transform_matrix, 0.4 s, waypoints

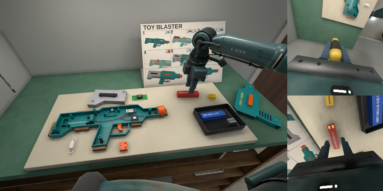R 478 -366 77, 0 0 -100, -95 32 0, 38. L 586 277 301, 1 0 -100, -98 21 -1, 29. Base. Head -19 43. Camera 108 -27 459, 69 -24 -68, -33 -95 0
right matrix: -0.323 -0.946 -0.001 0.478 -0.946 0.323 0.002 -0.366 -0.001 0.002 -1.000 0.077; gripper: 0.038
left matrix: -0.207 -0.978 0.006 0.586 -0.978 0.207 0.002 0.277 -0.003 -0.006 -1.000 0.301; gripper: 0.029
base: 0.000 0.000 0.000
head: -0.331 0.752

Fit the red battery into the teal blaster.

right matrix: -0.330 -0.944 0.002 0.478 -0.944 0.330 0.002 -0.374 -0.002 -0.001 -1.000 0.066
left gripper: 0.000
